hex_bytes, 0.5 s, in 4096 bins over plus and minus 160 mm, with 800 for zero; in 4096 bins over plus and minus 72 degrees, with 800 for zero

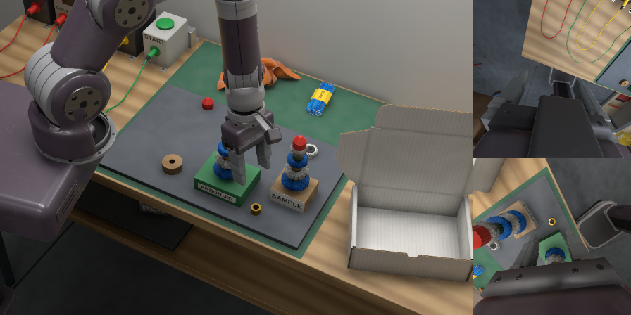R 58 1107 1063, 11 99 -13, -73 -1 -68, 55. L -537 912 1419, 0 100 0, 96 0 -29, 94. Base. Camera 1229, 2 71 70, 100 -3 0

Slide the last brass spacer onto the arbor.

875814AA88128047D368F8018067FF800800800000800800800
